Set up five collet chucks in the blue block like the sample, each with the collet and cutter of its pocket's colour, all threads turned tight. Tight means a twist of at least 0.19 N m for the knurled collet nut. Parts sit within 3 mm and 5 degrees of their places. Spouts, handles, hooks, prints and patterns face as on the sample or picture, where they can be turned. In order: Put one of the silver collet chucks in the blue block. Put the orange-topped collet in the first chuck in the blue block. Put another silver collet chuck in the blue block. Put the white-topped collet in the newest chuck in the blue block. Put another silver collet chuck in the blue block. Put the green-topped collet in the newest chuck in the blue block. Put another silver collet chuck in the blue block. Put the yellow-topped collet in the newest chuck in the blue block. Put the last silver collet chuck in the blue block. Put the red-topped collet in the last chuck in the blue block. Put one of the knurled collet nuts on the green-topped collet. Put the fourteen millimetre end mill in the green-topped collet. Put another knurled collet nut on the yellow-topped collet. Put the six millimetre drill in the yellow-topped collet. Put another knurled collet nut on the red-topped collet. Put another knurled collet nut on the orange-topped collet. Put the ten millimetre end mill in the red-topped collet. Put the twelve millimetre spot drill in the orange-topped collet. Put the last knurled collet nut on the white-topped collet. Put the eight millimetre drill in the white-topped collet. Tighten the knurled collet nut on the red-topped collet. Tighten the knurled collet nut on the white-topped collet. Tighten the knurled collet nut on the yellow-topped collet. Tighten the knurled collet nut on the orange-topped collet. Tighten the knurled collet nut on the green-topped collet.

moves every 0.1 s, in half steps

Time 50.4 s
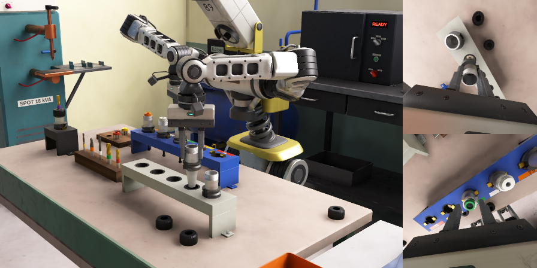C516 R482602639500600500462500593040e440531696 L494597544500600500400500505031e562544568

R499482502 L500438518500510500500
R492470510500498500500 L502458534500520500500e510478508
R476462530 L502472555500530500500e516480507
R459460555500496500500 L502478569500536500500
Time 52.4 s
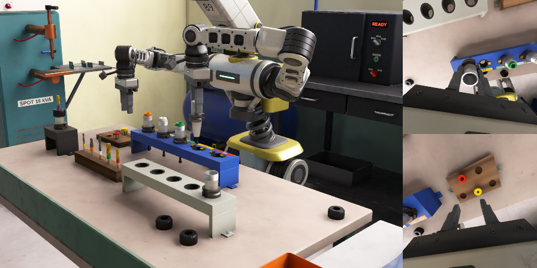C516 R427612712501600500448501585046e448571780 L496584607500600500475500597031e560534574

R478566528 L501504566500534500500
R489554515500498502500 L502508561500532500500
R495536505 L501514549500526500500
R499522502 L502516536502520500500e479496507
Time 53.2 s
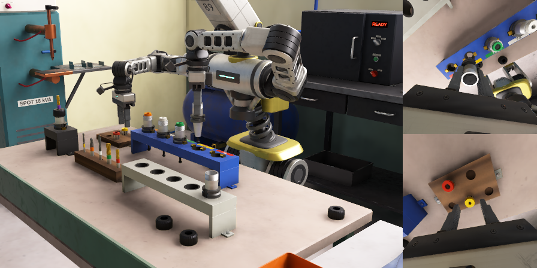C516 R424625716500600500447500585046e452573783 L497590623500600500505500600031e552532576

hold
R500500500
hold
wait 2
R500510500 L500510500
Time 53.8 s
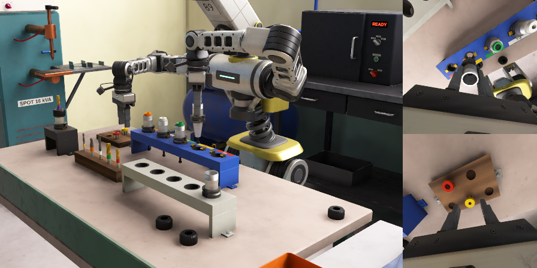C516 R424625716500600500447500585046e452573783 L497590623500600500505500600031e552533576

R500518500 L500524500
R500520500 L500544500
R500516500500498500460 L500558502
R500510500500498500460 L502562501e486520493
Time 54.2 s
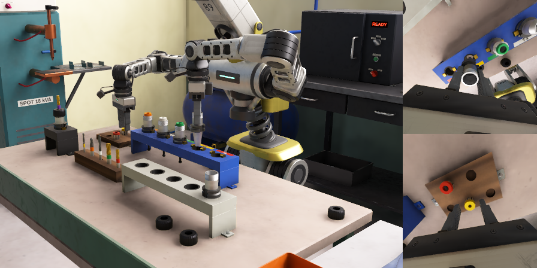C516 R424629716500600500446500584029e452573783 L497599623500600500505500600031e550536574

R500504502500500500471e502506501 L502558500e488518494
L500546500e489516496
L500532500e491514498
L500520500e494508499
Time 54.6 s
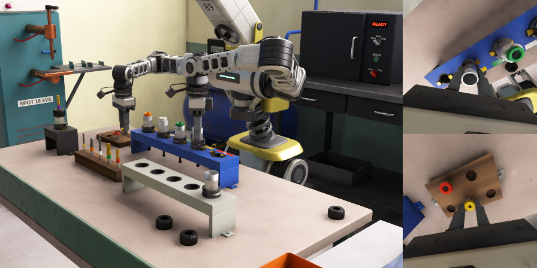C516 R424629716500600500446500584024e452574783 L497610623500600500505500600031e547540573

L500514500
hold
L500500500
hold
hold
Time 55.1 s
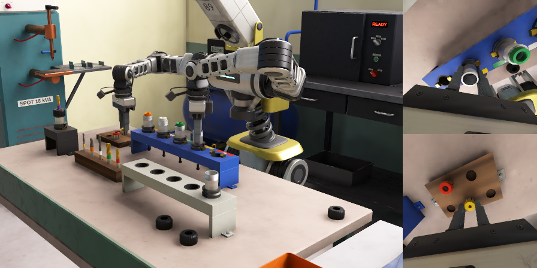C516 R424629716500600500446500584024e452574783 L497611623500600500505500600031e547541573

R500490502 L500502500500500500517
R500472500
R500450498 L500500500
R501432498 L500496500
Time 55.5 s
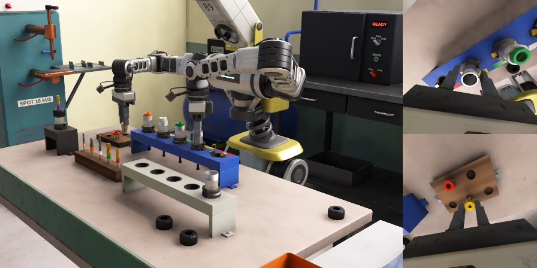C516 R424622716500600500446500584024e452574783 L497612623500600500505500600048e547541573

R510414490 L500494500
R517404478 L500492500
R530406460 L500482500
R543418445 L500470500500500500505
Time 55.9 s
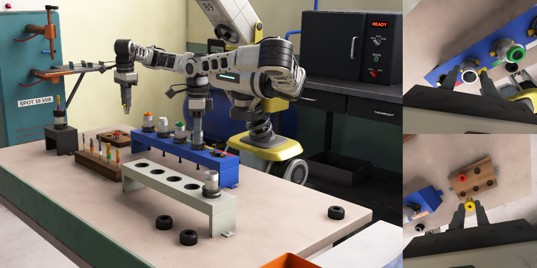C516 R429602710500600500446500584024e447568778 L497609623500600500505500600048e547540573

R554436432 L501458496500496500500
R563454424e460432442 L503454485500490500500
R567470417 L504462462500480500500
R569478414 L507474443500472500500
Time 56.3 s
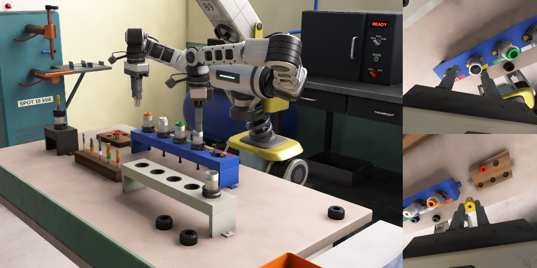C516 R442593693500600501446499584024e438554766 L497600617500600500494500600053e552538573

R570486412 L509488430500466500500e551504488
R570486410 L508494426500464500500
R570486410e489432398 L508496428500462500500
R568486411e498436394 L509500430500462498500
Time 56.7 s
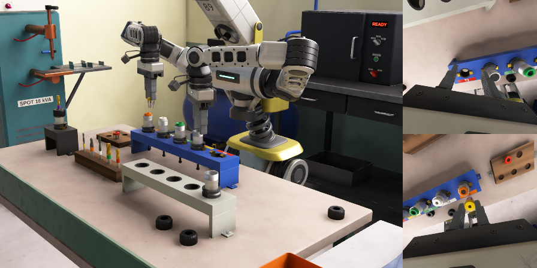C516 R457590675500600501446499584024e432540745 L499599602500600501467499595053e563540570

R568486412e506444392 L507502433498462499500
R570486412e514452390 L506502437498464500500
R570486410e524458390 L508502437500464500500
R570486410e531464392 L508500437500462500500
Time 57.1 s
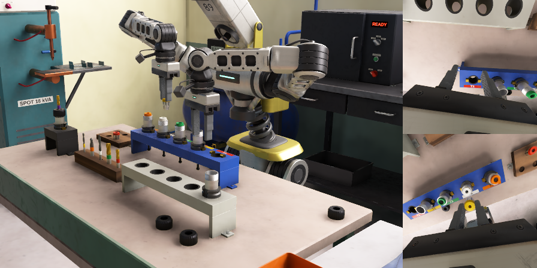C516 R471587656500600501446499584024e435529721 L500599588500600500443500582053e569542569

R568486411e537470395 L506502437498462500500
R568486411e545476399 L506502439498464500500
R568490411e551484402 L508502439500464500500
R568496412e554492405 L508502439500462500500
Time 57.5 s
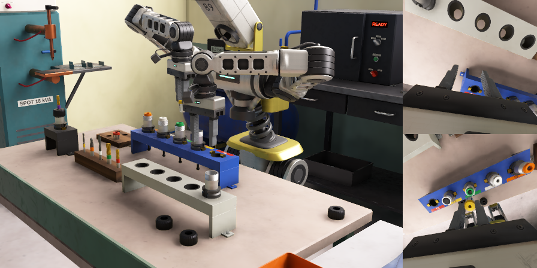C516 R486585637500600501446499584024e445523699 L502599575500600500423500563053e573544568

R562508420e552502414 L506502439500462500500
R554522430e545510428 L506502439500464500500
R536534451 L506502437498464500500
R522538470 L508502437498464500500
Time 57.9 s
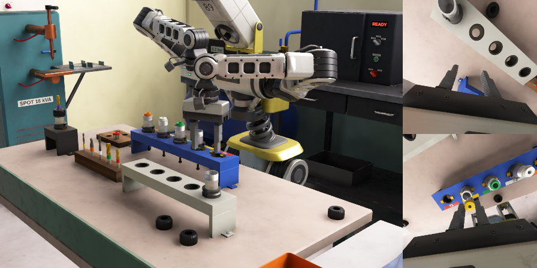C516 R496590624500600501446500584024e454525683 L503600561500600500408500540053e575546568

R509532486 L508502437500462500500
R503522493 L508502435500462500500
L507504431498464500500
R500504500 L507502431498464500500
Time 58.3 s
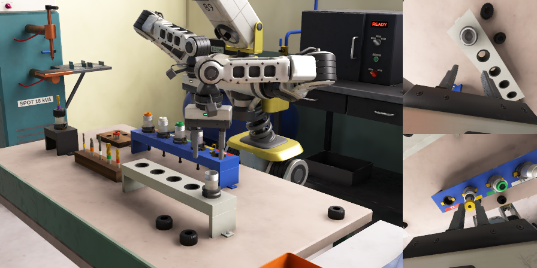C516 R497594623500600500446500584024e455527680 L505601547500600500401500513053e574547567

L507502433500466500500e485498499
L508502439500470500500
L506502447498476500500
L505502458498482500500
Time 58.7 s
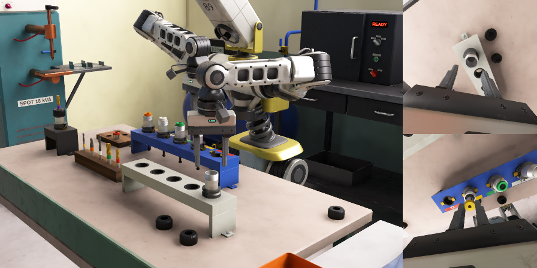C516 R497594623500600500446500584024e455527680 L506601534500600500400500492053e571547567

L502500471500488500500
L500500484500492500500
L500500492
L501500496
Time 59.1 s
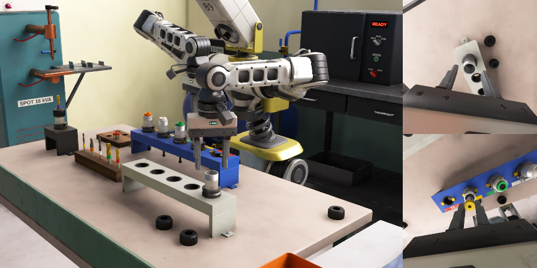C516 R497594623500600500446500584024e455527680 L506601531500600500401500487053e569548567

hold
hold
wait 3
R498512500 L500512500
R498524500 L500524502
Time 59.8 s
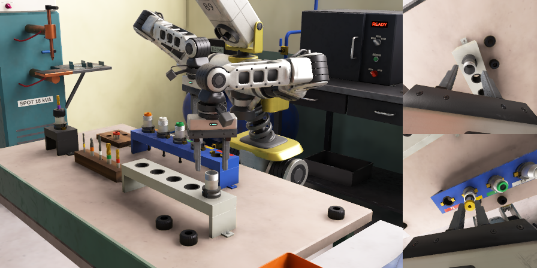C516 R497596623500600500446500584024e454527680 L506603531500600500401500487053e569548567

R498534500 L500540500
R500536500 L500546500
R500530500 L502538500
R500520500 L500524500500500500460
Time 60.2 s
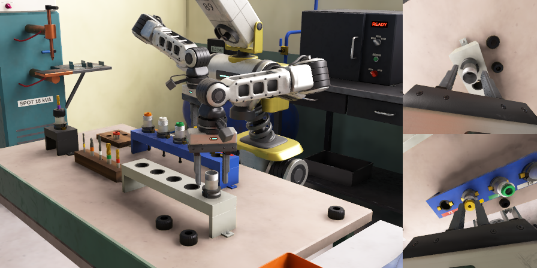C516 R497602623500600500446500584024e453530678 L507611531500600500401500487053e569551566

R502510500 L500510500500500500460
L500504500500500500460
L500502500500500500490
R500502500 L500502500500500500490
L500502500500500500490
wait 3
R500502500500500500517 L500488500
